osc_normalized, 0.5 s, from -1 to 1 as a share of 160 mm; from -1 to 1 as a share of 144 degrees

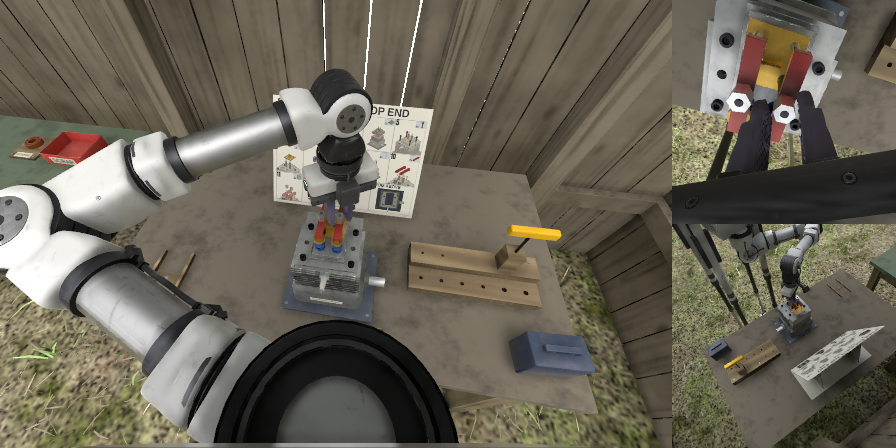R 576 -7 262, -2 -1 -100, 36 -93 0, 22. Base. Head 0 54. Camera 243 0 695, 59 0 -81, 0 -100 0

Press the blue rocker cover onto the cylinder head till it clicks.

[-0.007, 0.000, 0.062, 0.000, 0.000, 0.000, 0.60, 0.000, 0.000, 0.000, 0.000, 0.000]
